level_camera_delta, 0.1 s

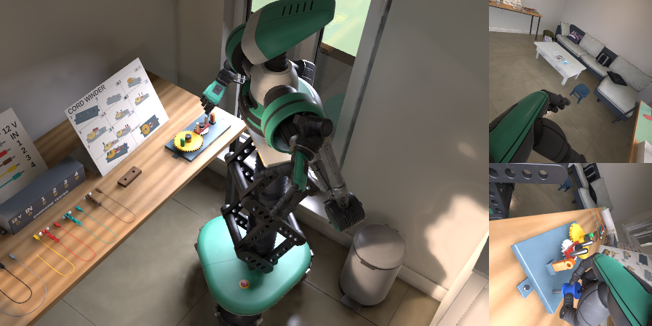R -42 1566 1814, -39 92 8, -31 -5 -95, 5, tips 18 32 107, 18 59 108, 6 45 64, -10 43 56, -22 41 51. L 135 1044 903, -81 53 -24, -37 -15 92, 96, tips 15 12 123, 21 -106 124, 4 -106 125, -13 -107 122, -28 -104 102. Base. Camera 1613, 6 72 69, 100 -8 0

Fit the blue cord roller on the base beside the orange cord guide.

R500505500500500500495t500503498i501495498m500500501r500500501l500500501 L500500500 B500500500
